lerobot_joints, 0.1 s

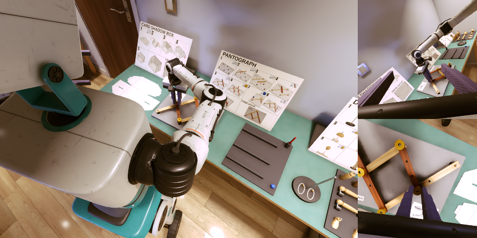R joints 70 9 -85 60 72 -82 54, 543 -54 62, 0 0 -100, 5 100 0, 21. L joints -20 43 47 131 -58 73 -62, 355 251 393, 49 -85 -19, -85 -42 -32, 128. Torso joints 396. Base. Camera -57 -305 835, 52 22 -82, 32 -95 -4
{"right_j1.pos": 70.3, "right_j2.pos": 9.2, "right_j3.pos": -84.6, "right_j4.pos": 59.6, "right_j5.pos": 72.2, "right_j6.pos": -82.2, "right_j7.pos": 53.7, "right_grip.pos": 16, "left_j1.pos": -19.9, "left_j2.pos": 42.5, "left_j3.pos": 47.1, "left_j4.pos": 130.6, "left_j5.pos": -58.5, "left_j6.pos": 73.2, "left_j7.pos": -62.3, "left_grip.pos": 100, "t1.pos": 396.1, "forward.pos": 0.0, "left.pos": 0.0, "turn_left.pos": 0.0}

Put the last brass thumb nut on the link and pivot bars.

{"right_j1.pos": 69.4, "right_j2.pos": 9.2, "right_j3.pos": -83.1, "right_j4.pos": 59.5, "right_j5.pos": 70.9, "right_j6.pos": -82.7, "right_j7.pos": 80.3, "right_grip.pos": 10, "left_j1.pos": -19.8, "left_j2.pos": 42.7, "left_j3.pos": 47.1, "left_j4.pos": 130.5, "left_j5.pos": -58.5, "left_j6.pos": 73.1, "left_j7.pos": -62.2, "left_grip.pos": 100, "t1.pos": 395.5, "forward.pos": 0.0, "left.pos": 0.0, "turn_left.pos": 0.0}
